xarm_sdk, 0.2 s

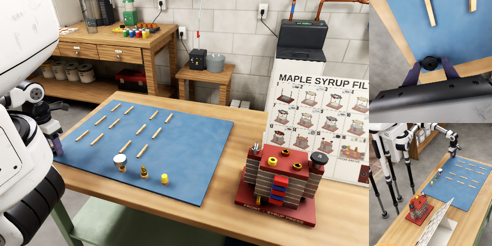R 549 368 27, -1 1 -100, -8 -100 -1, 54. Base. Camera 130 -317 567, 76 32 -57, 37 -93 -3
arm.set_servo_cartesian([548.7, 367.6, 26.7, -179.6, 0.5, -4.7])
arm.set_gripper_position(415)
base.move(0.0, 0.0, 0.0)

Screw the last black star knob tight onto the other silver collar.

arm.set_servo_cartesian([548.7, 368.0, 23.4, -179.5, 0.5, -4.7])
arm.set_gripper_position(183)
base.move(-0.1, 0.0, 0.0)
